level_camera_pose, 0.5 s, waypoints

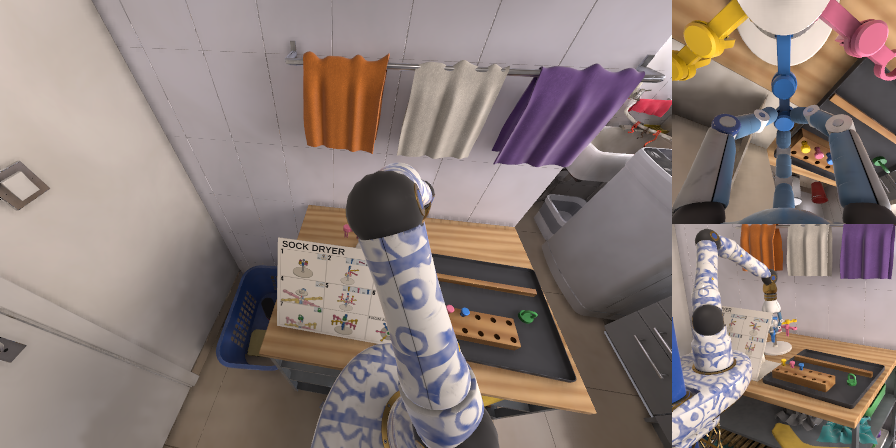R 202 648 445, 0 100 -4, 99 -1 -16, 19, tips 0 -17 146, 15 8 146, -16 9 146. Base. Camera 797, 0 74 67, 100 0 0
R551662361500600496599499484019t500500500i500500500m500500500 B500500500

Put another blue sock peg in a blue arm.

R550663361500600496599499484029t500494500i505503500m495503500
